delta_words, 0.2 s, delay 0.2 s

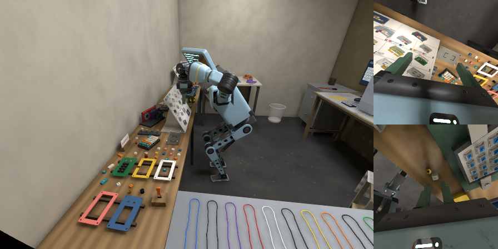R 37 596 1643, 14 96 22, -86 0 51, 26. L -25 385 1120, 0 100 0, 4 0 -100, 110. Base. Camera 645, 0 46 89, 100 1 0

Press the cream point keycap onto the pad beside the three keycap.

R down 3 L right 0 B500500500
